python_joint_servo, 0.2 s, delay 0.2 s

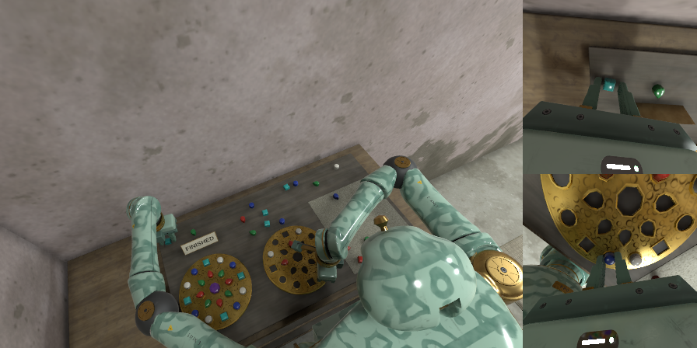R joints 103 11 -96 126 117 -104 87, 334 0 42, 0 1 -100, 87 -49 0, 18. L joints 93 43 -74 53 114 -110 36, 649 418 30, 0 0 -100, -15 -99 0, 31. Torso joints 190. Base. Camera 130 231 928, 57 -19 -80, -40 -91 -6
right.servo_j([1.802, 0.198, -1.669, 2.198, 2.043, -1.818, 1.517])
right.gripper.move(0.018)
left.servo_j([1.626, 0.749, -1.288, 0.929, 1.984, -1.929, 0.630])
left.gripper.move(0.031)
torso.move(0.190)
base.move(0.000, 0.000, 0.000)

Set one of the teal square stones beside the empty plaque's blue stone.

right.servo_j([1.800, 0.198, -1.670, 2.199, 2.042, -1.818, 1.517])
right.gripper.move(0.033)
left.servo_j([1.627, 0.747, -1.288, 0.924, 1.985, -1.931, 0.628])
left.gripper.move(0.000)
